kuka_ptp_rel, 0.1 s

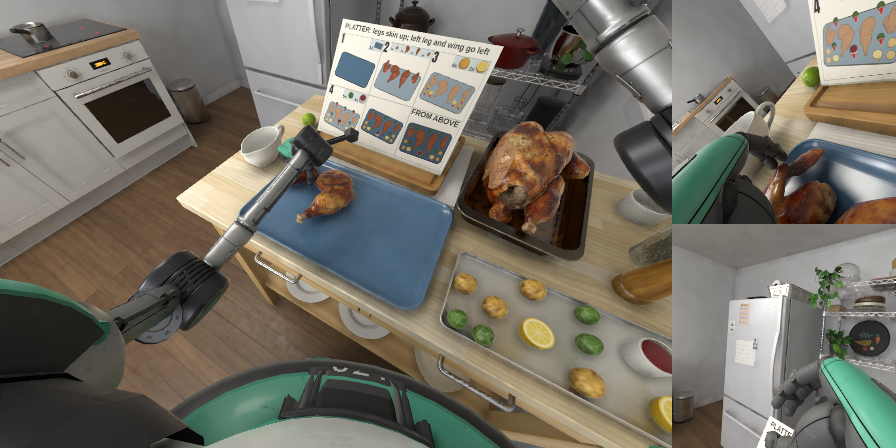R joints 91 17 -61 62 55 -35 51, 723 34 430, 44 65 -62, 83 -3 55, 22, tips 15 28 125, 24 65 125, 6 65 125, -10 40 66, -22 39 59. L joints 35 12 -30 87 -18 -85 61, 608 187 38, 19 12 -97, -79 -57 -22, 86, tips 15 3 124, 24 -99 125, 7 -97 125, -10 -41 61, -22 -41 55. Torso joints 331. Base. Head 9 50. Camera 95 12 479, 59 10 -80, 15 -99 -1

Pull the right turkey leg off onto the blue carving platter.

R: GRIP(21.9)
L: PTP_REL {A1 0.08, A2 -0.02, A3 0.03, A4 0.00, A5 0.03, A6 -0.06, A7 -0.06}
L: GRIP(86.7)
L: SET_ring({ring_x 0.0, ring_y 0.1, ring_z 1.6})
